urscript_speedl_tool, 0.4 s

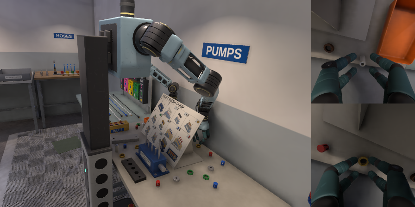R 291 562 1006, 0 100 0, -76 0 65, 22, tips 19 -19 131, 19 19 131, -19 19 131, -19 -19 131. L 143 533 1265, 1 100 1, -63 0 78, 28, tips 19 22 131, 19 -22 131, -19 -22 131, -19 22 131. Base. Camera 1410, 2 32 95, 100 -5 0

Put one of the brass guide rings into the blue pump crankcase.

speedl(in_tool([-0.004, 0.001, 0.001, 0.00, 0.00, 0.00]), a=5) # right
rq_move(204) # right
set_thumb([0.000, 0.000, 0.000]) # right
set_index([0.000, 0.000, 0.000]) # right
set_middle([0.000, 0.000, 0.000]) # right
set_ring([0.000, 0.000, 0.000]) # right
speedl(in_tool([0.000, -0.002, -0.001, 0.00, 0.00, 0.00]), a=5) # left
rq_move(192) # left
set_thumb([0.000, 0.000, 0.000]) # left
set_index([0.000, 0.000, 0.000]) # left
set_middle([0.000, 0.000, 0.000]) # left
set_ring([0.000, 0.000, 0.000]) # left
set_base([0.000, 0.000, 0.000])
